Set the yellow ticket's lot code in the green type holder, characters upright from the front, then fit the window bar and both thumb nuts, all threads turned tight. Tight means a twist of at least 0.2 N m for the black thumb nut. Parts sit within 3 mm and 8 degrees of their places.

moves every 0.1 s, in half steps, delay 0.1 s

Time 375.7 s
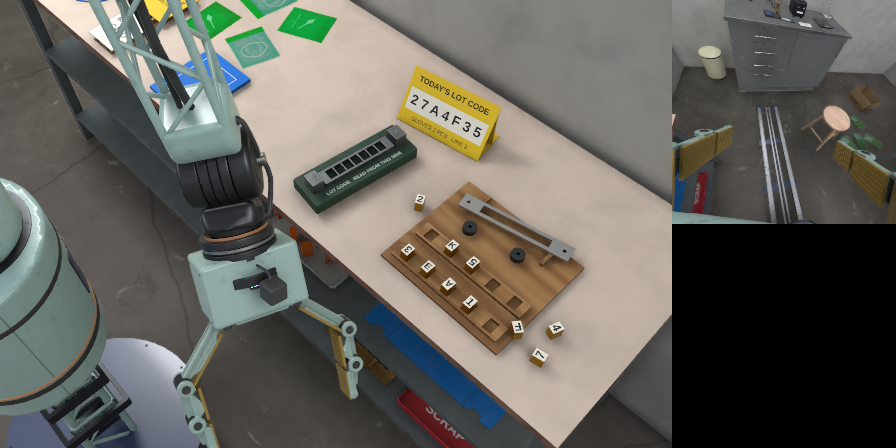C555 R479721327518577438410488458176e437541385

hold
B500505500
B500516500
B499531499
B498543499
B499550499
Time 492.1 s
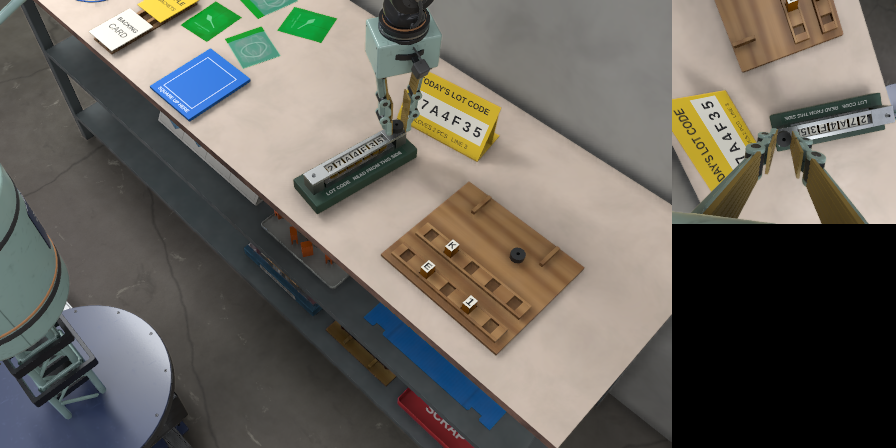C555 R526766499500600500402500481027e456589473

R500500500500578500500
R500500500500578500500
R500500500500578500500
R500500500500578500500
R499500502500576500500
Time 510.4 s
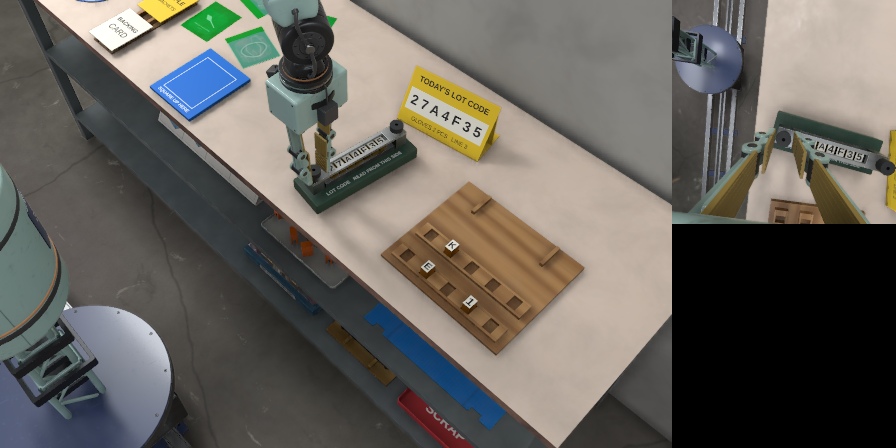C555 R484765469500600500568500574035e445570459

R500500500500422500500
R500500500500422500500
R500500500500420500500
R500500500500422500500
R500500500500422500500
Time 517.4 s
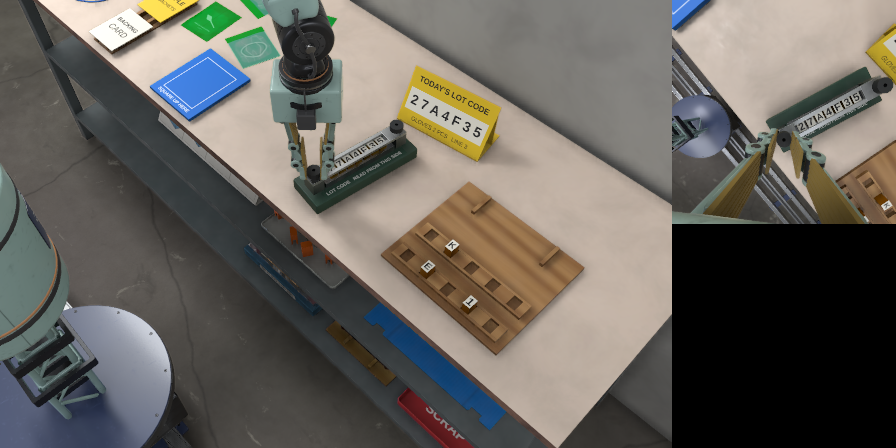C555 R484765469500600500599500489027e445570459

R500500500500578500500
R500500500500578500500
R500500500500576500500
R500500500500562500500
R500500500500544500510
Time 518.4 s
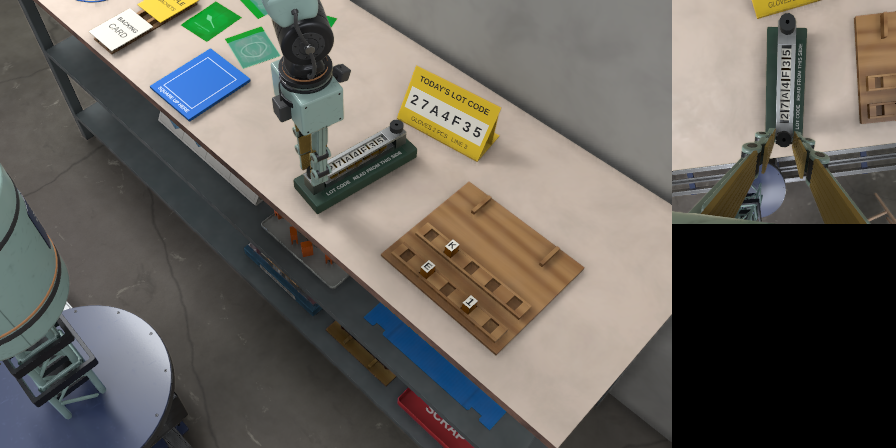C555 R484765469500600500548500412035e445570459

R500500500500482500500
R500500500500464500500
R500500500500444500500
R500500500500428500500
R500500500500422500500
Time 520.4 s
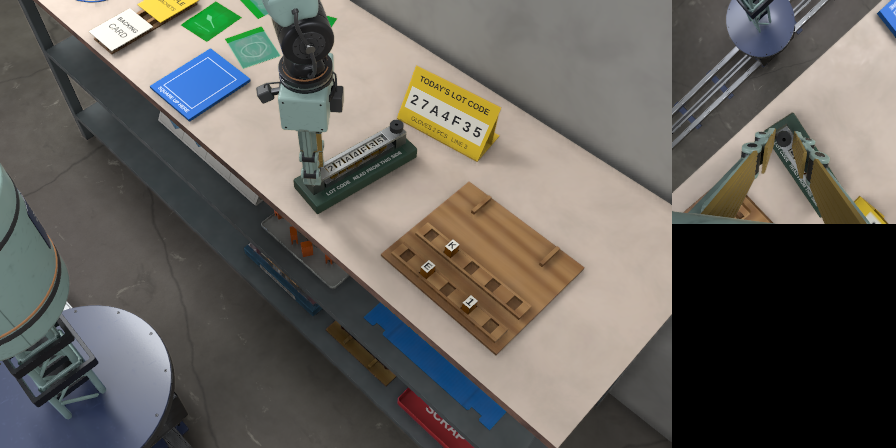C555 R484765469500600500503500600035e445570459

R502500501500422500500
R500498500500422500500
R500500500500422500500
R500500500500422500500
R500500500500422500500
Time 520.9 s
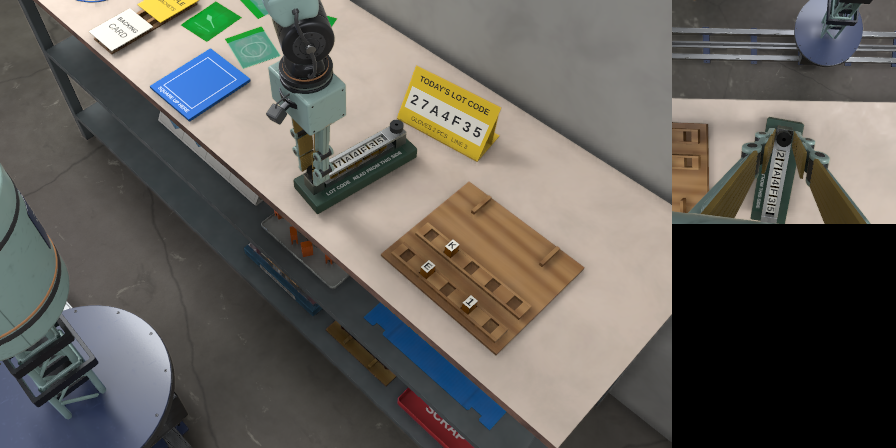C555 R484766469500600500434500575035e445570459

R500500500500422500500
R500500500500422500500
R500500500500422500500
R500500500500422500500
R500500500500420500500
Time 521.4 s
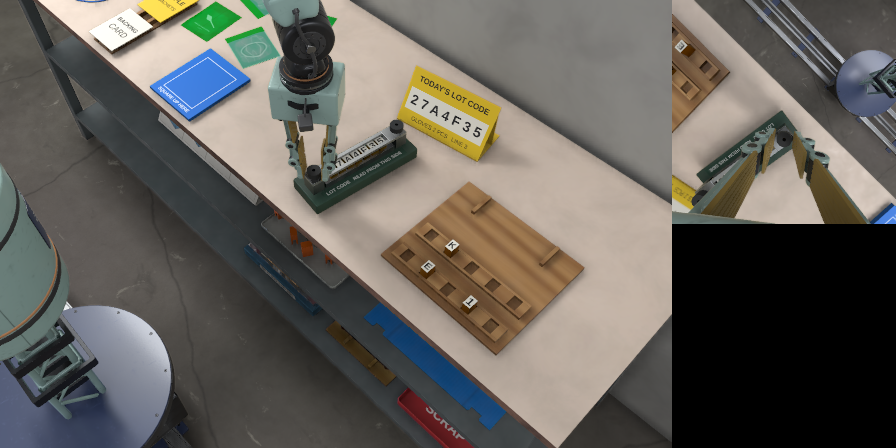C555 R484765469500600500400500509035e445570459

R500500500500420500500
R500500500500422500500
R500500500500422500500
R500500500500422500500
R500500500500422500500
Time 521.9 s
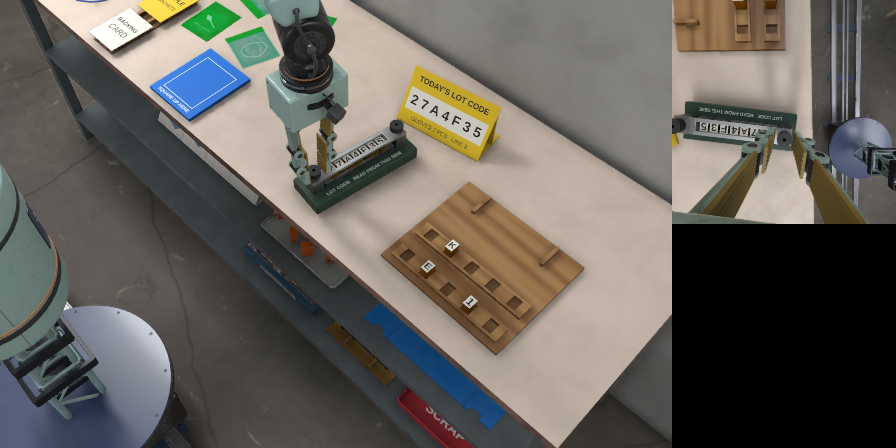C555 R484766469500600500422500438035e445570459

R500500500500422500500
R500500500500422500500
R500500500500424500500
R500500500500438500500
R500500500500456500500
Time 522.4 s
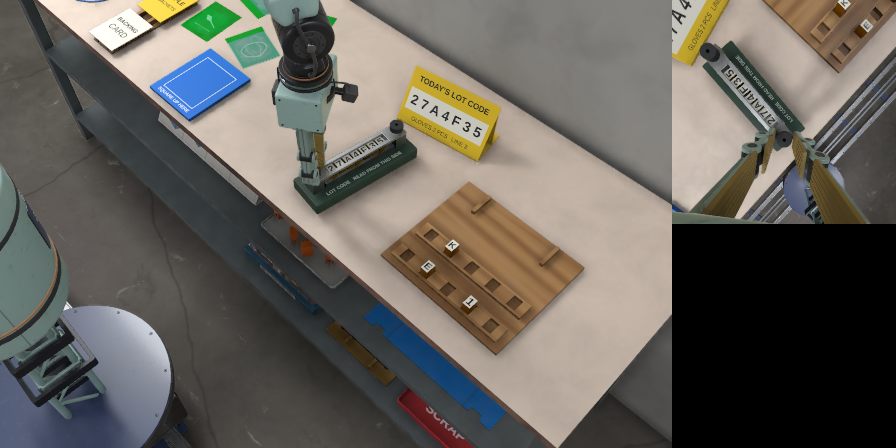C555 R484766470500600500483500401035e445570459

R500500500500476500500
hold
hold
R500500500500502500487
hold
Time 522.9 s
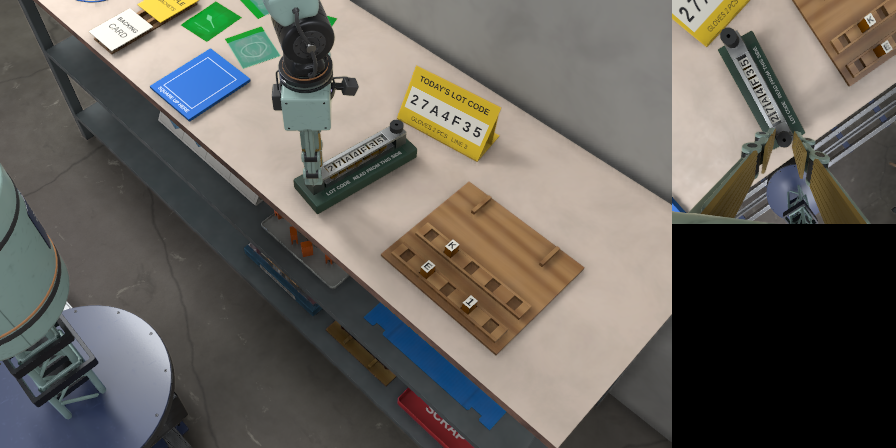C555 R484766470500600500499500400035e445570459

hold
hold
hold
R500500500500500500492
hold
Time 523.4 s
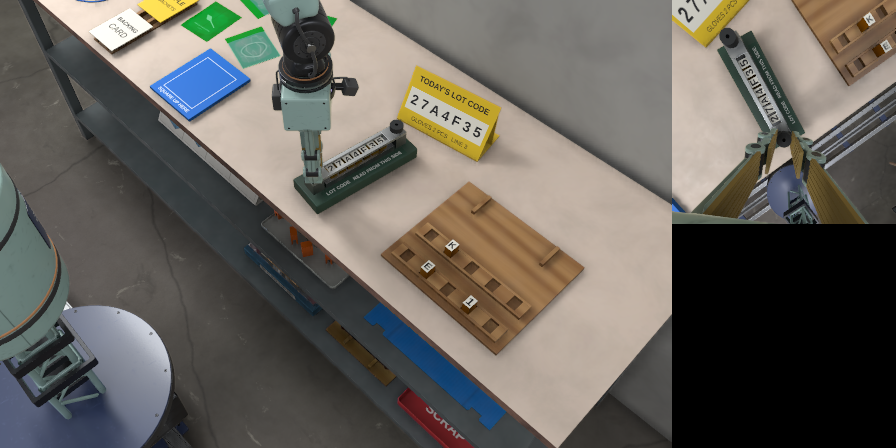C555 R484766469500600499498499400027e445570459

hold
R500500500500516500500
R500500500500536500500
R500500500500556500500
R500500500500572500500
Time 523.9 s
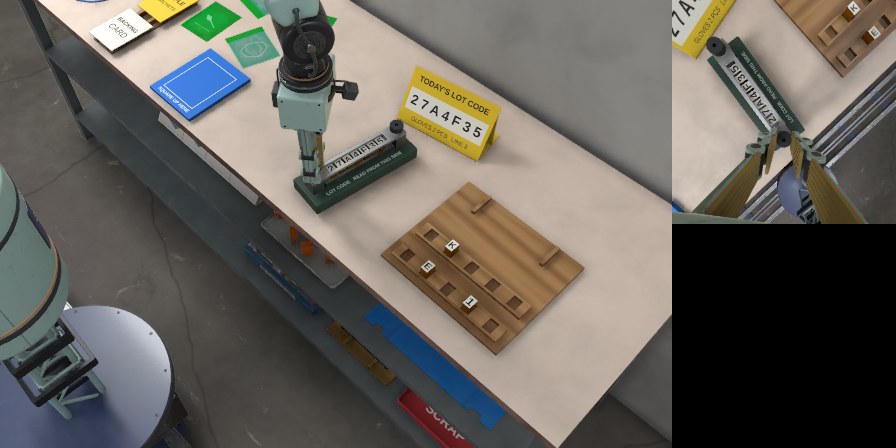C555 R484766469500600500485500401027e445570459

R500500500500578500500
R500500500500578500500
R500500500500578500500
R500500500500578500500
R500500500500578500500
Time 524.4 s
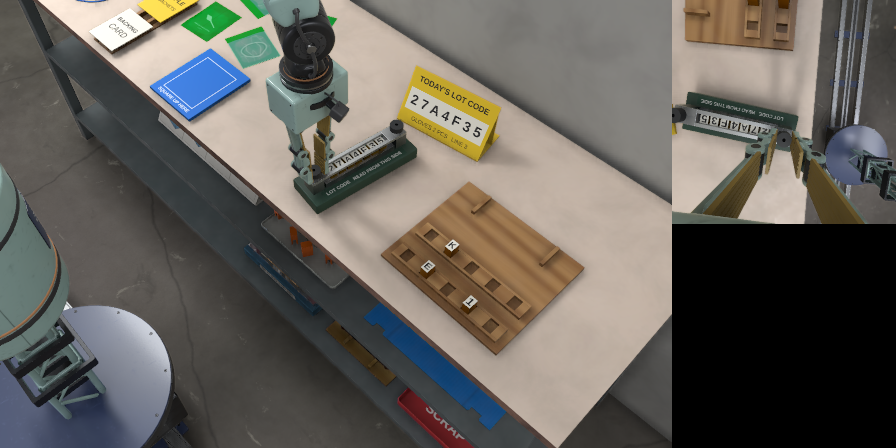C555 R484766469500600500418500442027e445570459

R500500500500578500500
R502500501500580500500
R502500501500580500500
R502500501500578500500
R502500501500578500500
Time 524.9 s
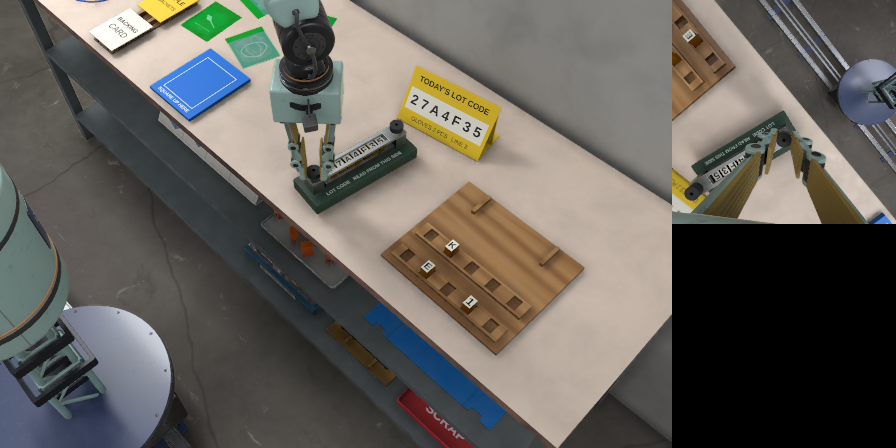C555 R484766469500600500401500514027e445570459

R502500501500578500500
R502500501500578500500
R502500501500578500500
R502500501500578500500
R502500501500578500500
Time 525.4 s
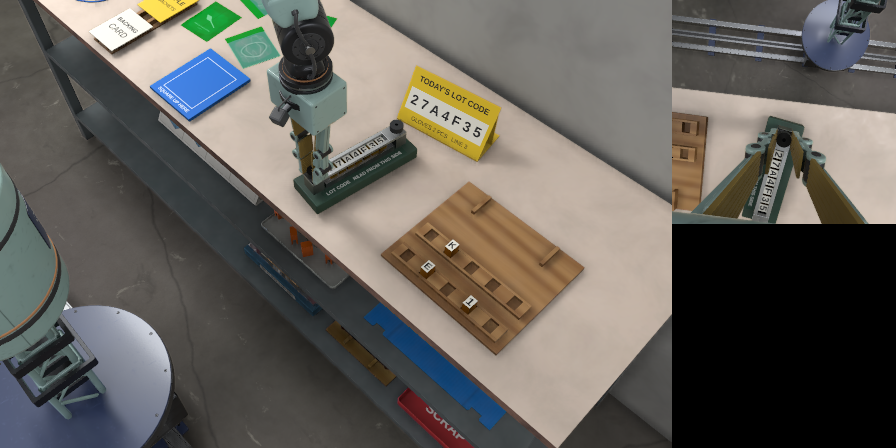C555 R484766469500600500438500578027e445570459

R502500501500578500500
R502500501500578500500
R502500501500580500500
R502500501500578500500
R502500501500578500500
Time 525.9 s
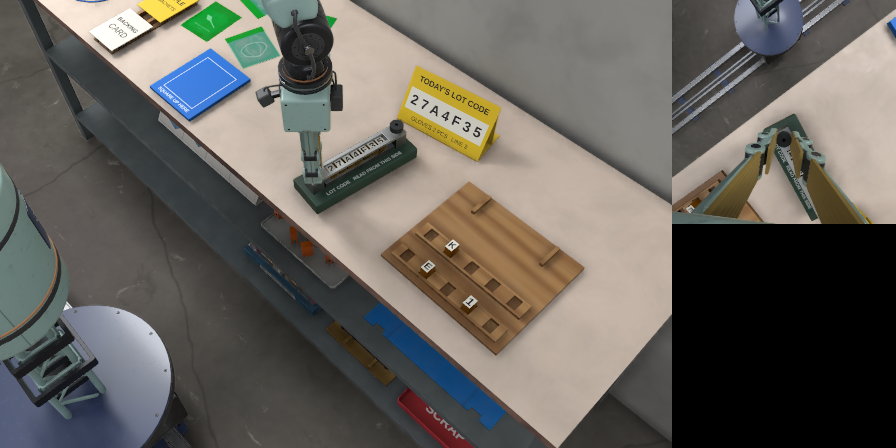C555 R484766469500600500509500600027e445570459

R502500501500578500500
R502500501500580500500
R502500501500578500500
R502500501500578500500
R502500501500578500500
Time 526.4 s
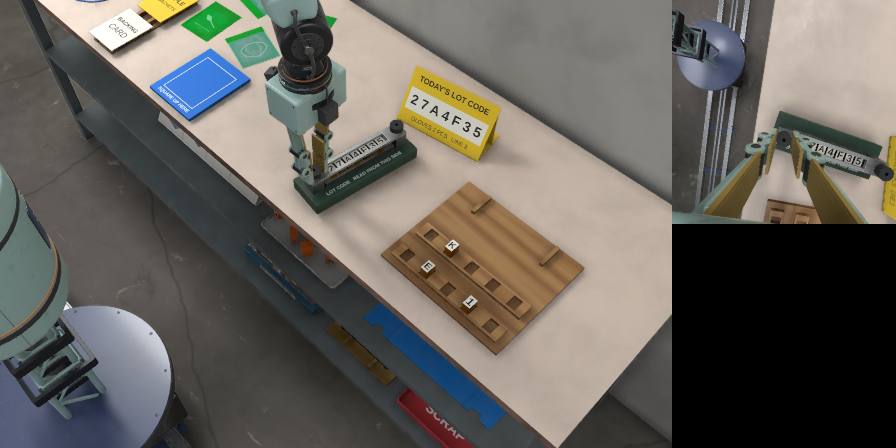C555 R484766469500600500575500567027e445570459

R502500501500578500500
R503500499500578500500
R503500499500580500500
R502500501500580500500
R502500501500578500500
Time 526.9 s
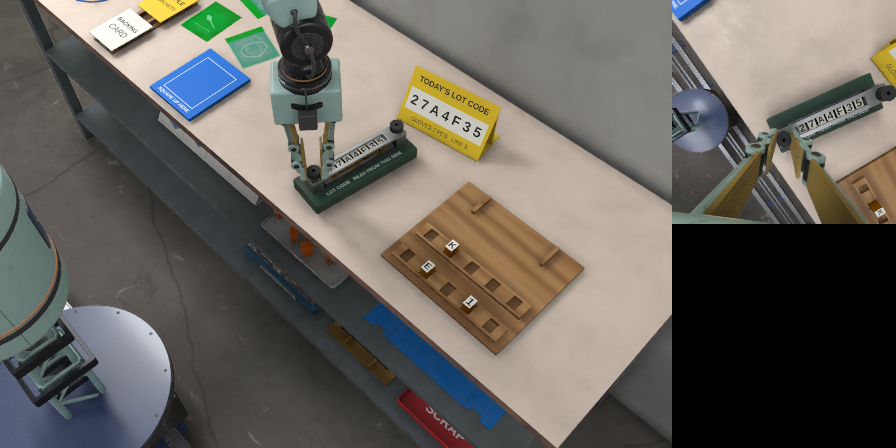C555 R484766470500600500600500497027e445570459

R500500500500578500500
R501500498500578500500
R501500498500578500500
R500500500500576500500
R500500500500562500500
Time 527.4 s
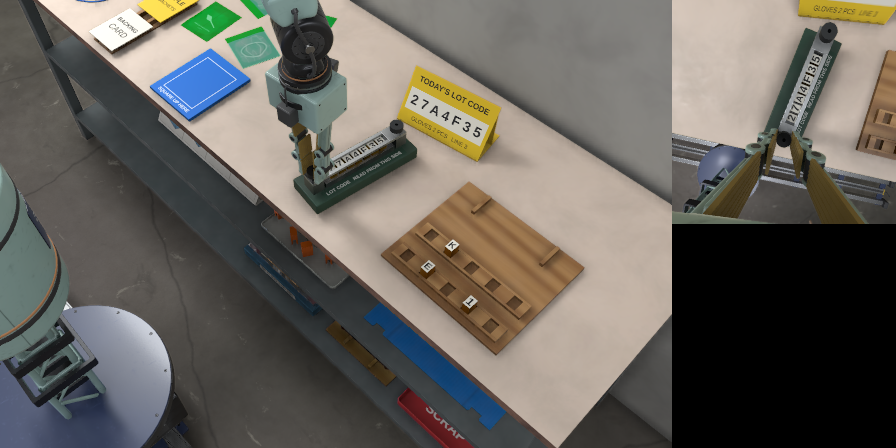C555 R484766470500600500571500429027e445570459

R500500500500544500510
R500500500500522500508
R500500500500506500500
hold
hold
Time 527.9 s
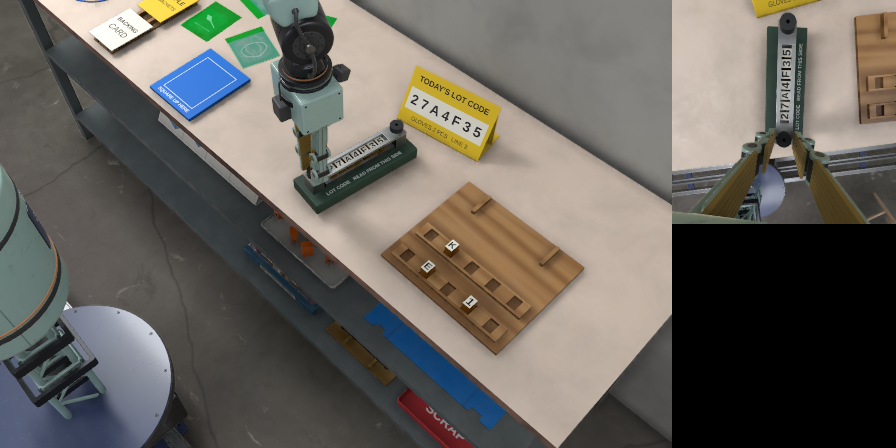C555 R484766470500600500548499412035e445570459

hold
R500500500500482500500
R500500500500464500500
R500500500500444500500
R500500500500426500500
R500500500500420500500
